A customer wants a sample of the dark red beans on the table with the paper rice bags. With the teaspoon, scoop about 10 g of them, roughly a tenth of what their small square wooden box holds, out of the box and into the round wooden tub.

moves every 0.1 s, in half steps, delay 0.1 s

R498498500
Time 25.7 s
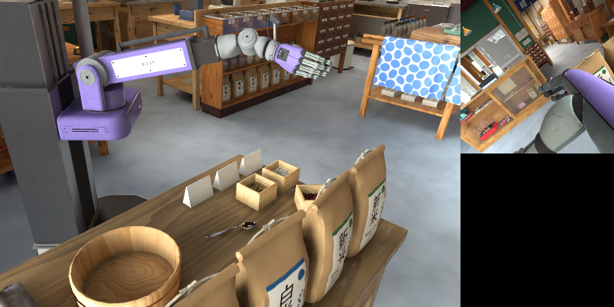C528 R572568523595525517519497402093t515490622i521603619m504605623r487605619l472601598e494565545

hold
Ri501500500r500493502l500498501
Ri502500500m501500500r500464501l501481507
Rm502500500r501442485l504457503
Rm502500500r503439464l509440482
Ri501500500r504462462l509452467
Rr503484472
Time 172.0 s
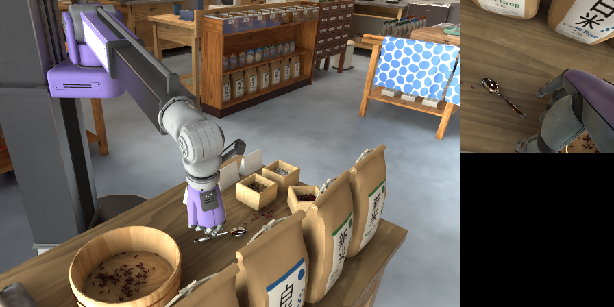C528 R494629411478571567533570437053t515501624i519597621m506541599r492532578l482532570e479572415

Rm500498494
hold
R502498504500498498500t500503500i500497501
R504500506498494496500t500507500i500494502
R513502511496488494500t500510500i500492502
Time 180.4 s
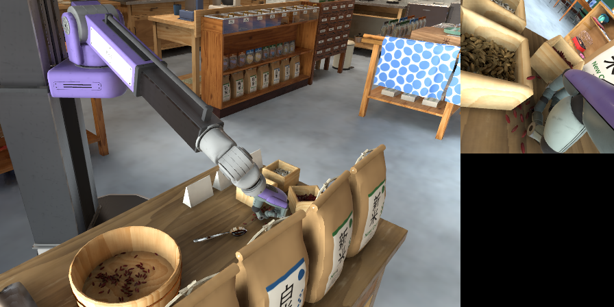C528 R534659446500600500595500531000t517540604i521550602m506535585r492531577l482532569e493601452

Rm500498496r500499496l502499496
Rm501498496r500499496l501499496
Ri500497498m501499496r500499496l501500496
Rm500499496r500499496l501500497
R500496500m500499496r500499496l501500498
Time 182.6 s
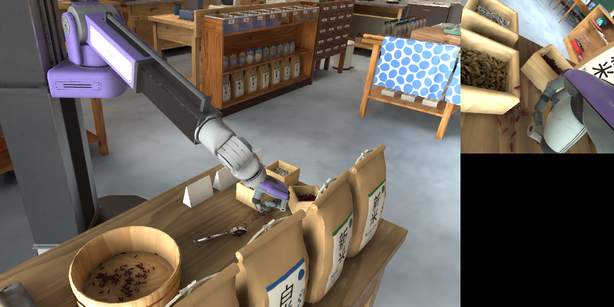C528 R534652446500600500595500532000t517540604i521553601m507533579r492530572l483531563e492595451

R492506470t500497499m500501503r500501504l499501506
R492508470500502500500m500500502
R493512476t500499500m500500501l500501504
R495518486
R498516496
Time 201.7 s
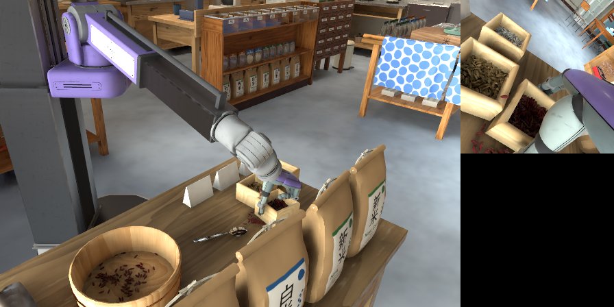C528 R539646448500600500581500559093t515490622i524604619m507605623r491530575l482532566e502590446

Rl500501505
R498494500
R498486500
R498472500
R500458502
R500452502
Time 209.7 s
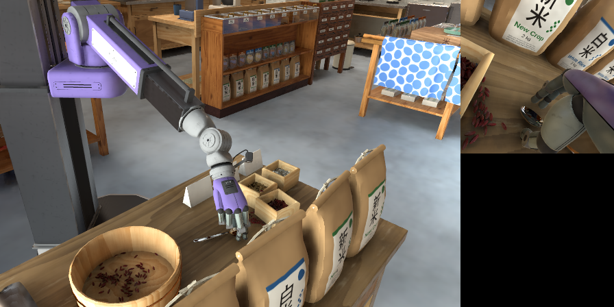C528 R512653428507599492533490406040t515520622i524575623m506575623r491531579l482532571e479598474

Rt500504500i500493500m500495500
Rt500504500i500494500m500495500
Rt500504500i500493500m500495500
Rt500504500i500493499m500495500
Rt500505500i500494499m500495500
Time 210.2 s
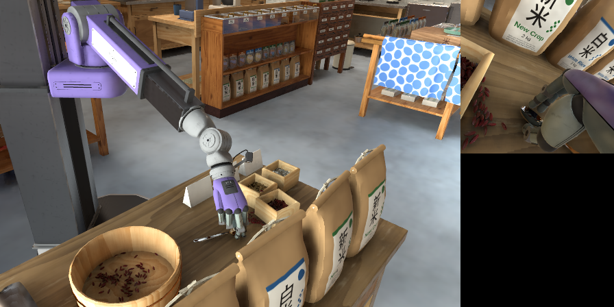C528 R512653428507599492533490406025t515526622i524565623m506567623r491531579l482532571e479598474

Rt500505500i500495499m500495500
Rt500505500i500498500m500495500
Rt500505500m500495500
Rt499505500i500499500m500495500
Rt499505500i500496499m500495500
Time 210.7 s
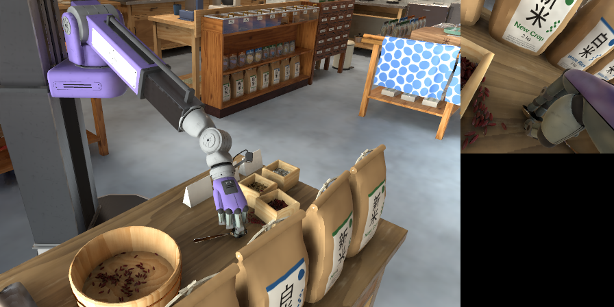C528 R512653428507599492533490406011t516533622i524559622m506560623r491531579l482532571e479598474

Rt500505500i500495499m500501500
Rt500506500i500496499m500502500
Rt500501500i500499500
Rt501505498i499499500m500495499r500500498l501500500
Rt501510495i499496499m499491497r500499496l501499497
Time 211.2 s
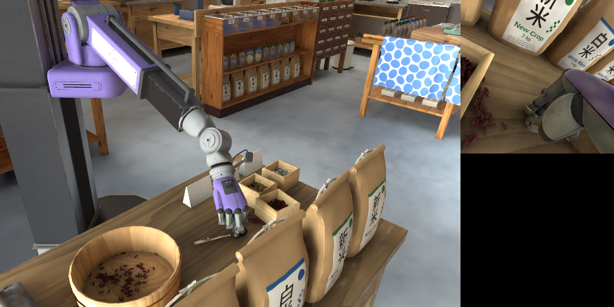C528 R512653428507599492533490406005t515537623i524556621m507559623r491531579l482532571e479598474

Rt502514494i499494498m499491497l502499496
Ri499494498r500499496l502499496
Ri498493498r500499496l502500496
Rr500499496l501499496
Rr500499496l501499496
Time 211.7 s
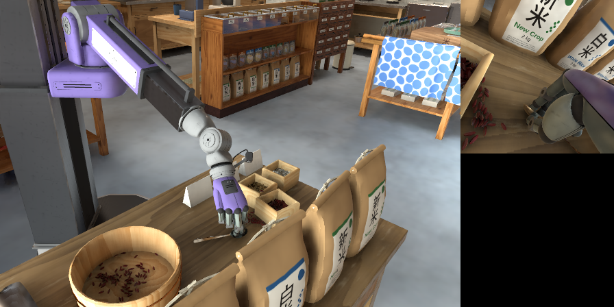C528 R512653428507599491533490406001t515539622i523555621m506556623r492530574l484531565e479598474

Ri499494498r500499496l501499496
Rr500499496
Rr500499496l500500498
R500496500t501512495r500499496
R500488500
R498472502r500500497l500501499
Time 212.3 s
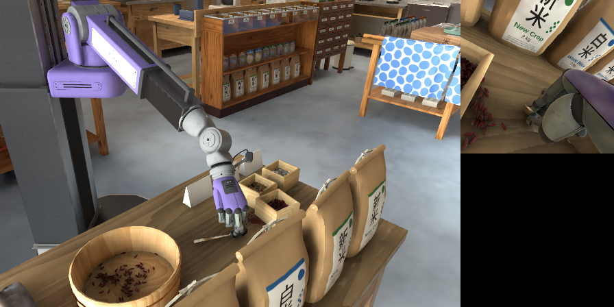C528 R512653428507599491533490406001t515539622i523554621m506556623r492528568l483530559e479598474

R496458502500502500500
R484450503500510500500
R470450504500518500500m500493497r500501497l501501499
R450466507500528502500
R438484509500536502500
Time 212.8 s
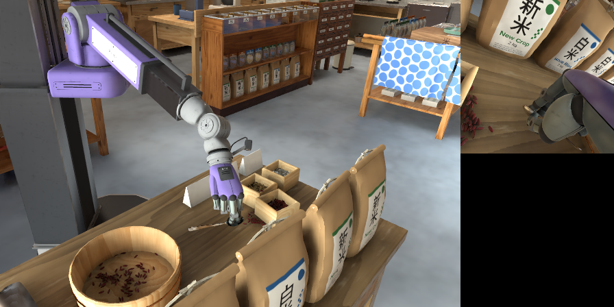C528 R508643429506599491525490404001t514539622i523554621m506556623r492528565l483531557e478590476

R432498510500540500500
R430502510498542500500
R430502510498542502500
R428500510500542502500
R430500510500540502500
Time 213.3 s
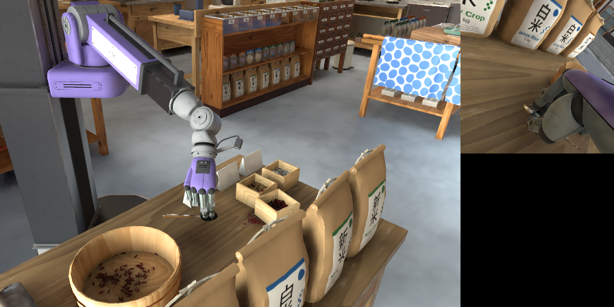C528 R492643431503599489492490401001t514539622i523554621m507556623r492529565l484531556e472588481

R428500510500540502500
R430502510500540502500
R430502508500542500500
R428502510500542500500
R430502510500542502500
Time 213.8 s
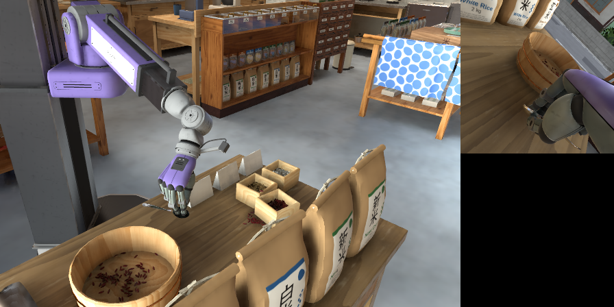C528 R475643433500599489460490409001t514539622i523554621m507556623r492529565l484531556e467588483

R431502512500542502500
R432502510500542502500
R435502514502542502500
R441504515502540502500
R447504515500538502500
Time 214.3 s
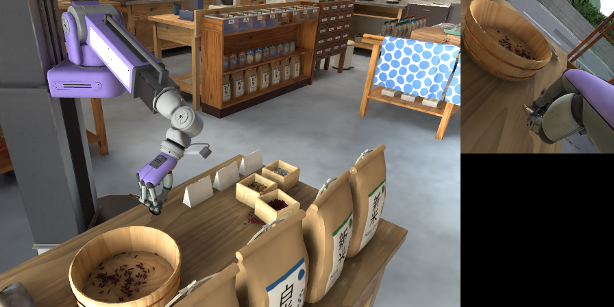C528 R460643436496599490434490426001t514539622i523554621m507556623r492529565l484531556e462588482

R451504515500536502500
R462502510500528500500
R474500507502518500500
R488500503
R494500502500504502500
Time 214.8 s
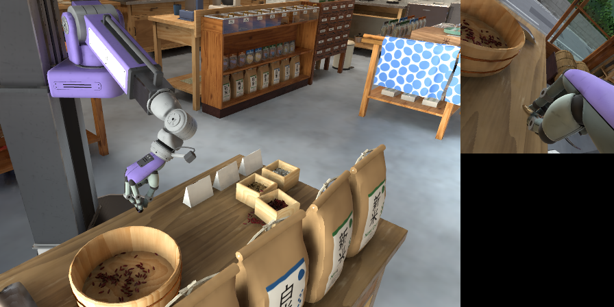C528 R449644439494599492417490446001t514539622i523554621m507556623r492529565l484531556e458589480

hold
hold
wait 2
R500506500
R500514500
R500526500
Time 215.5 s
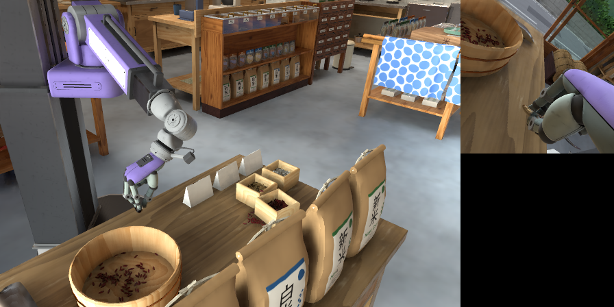C528 R449644439493599492416489446001t514539622i523554621m507556623r492529565l484531556e458589480

R500530500
R500532500
R500526500
R500518500
R500512502
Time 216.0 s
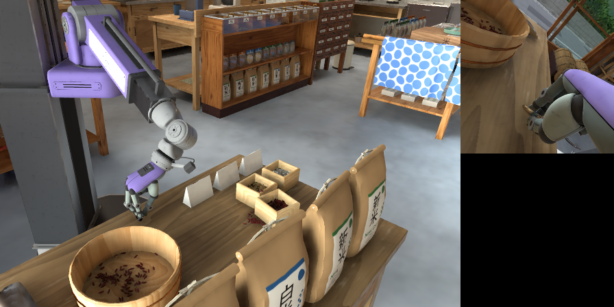C528 R449651439493599491416489446001t514539622i523554621m507556623r492529565l484531556e459595479

Rt503512496i499496499m499492497r499500498
hold
hold
R500500500t501506498i500498499m500497498r500500499
Rt499500500i501500500m500501500r501500500
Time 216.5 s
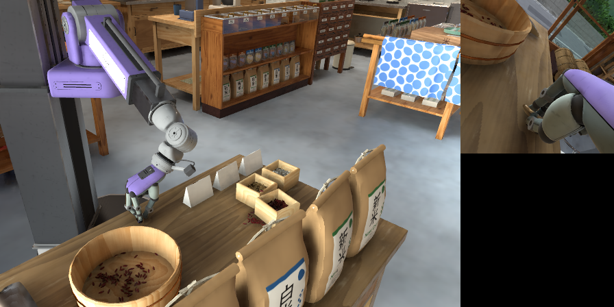C528 R449653439493599491416489446001t515539622i523554621m506555623r492528564l483531556e459597479

Ri500501500
Rt500500499m500501500
Rt500500499i499501500m500501500r499500500
Rt500499499i500502500m500502499
Rt500495500i500506502m500505500l500500501
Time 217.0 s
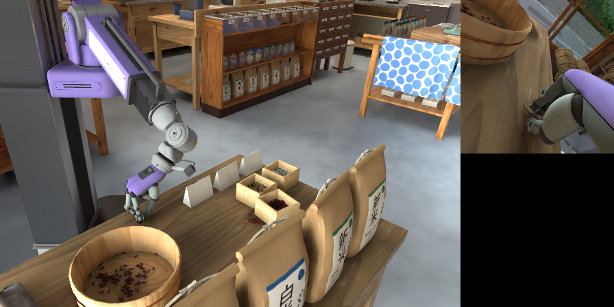C528 R449653439493599492416489446004t514537622i523555621m507557623r493528565l484531556e459597479

Rt501491500i500510502m500508500r500501506l499500502
Rt501490500i501513501m500510500l499500507
Rt500489500i501513501m500511500l499500510
Rt500490500i501513500m500511500r499502507l499501507
Rr499502506l500501504
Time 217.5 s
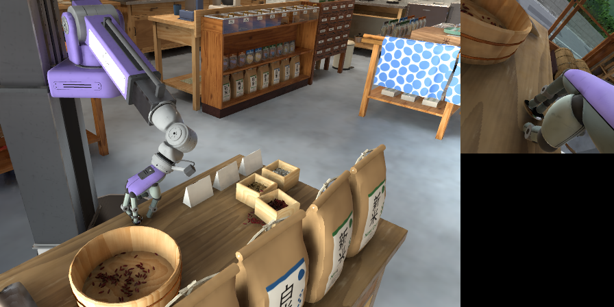C528 R449653439493599492416489446028t515526622i524570624m507568623r492529571l482531563e459597479

Ri500504499r499501503l500501502
Ri500499499r500501503l500501505
hold
Rl500500503
hold
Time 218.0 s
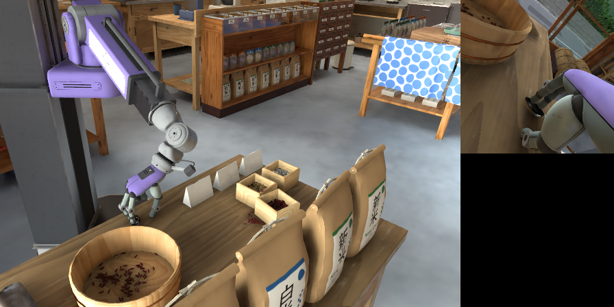C528 R449653439493599492416489446042t515519622i524576623m507576623r491531577l482532569e459597479

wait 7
R500496500
R498490502
R498482504
R496474506
R496474506
R496478506
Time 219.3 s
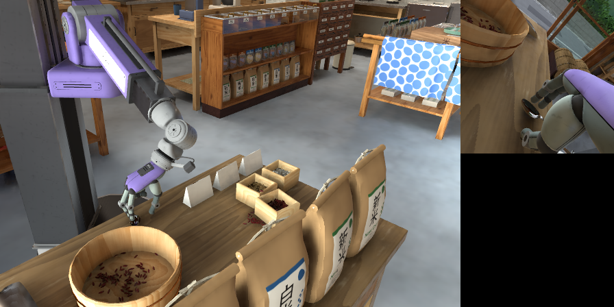C528 R449650439493599492416490446042t515519622i524576623m507576623r491532578l482532570e458594480

R498486504
hold
R500496500
hold
hold
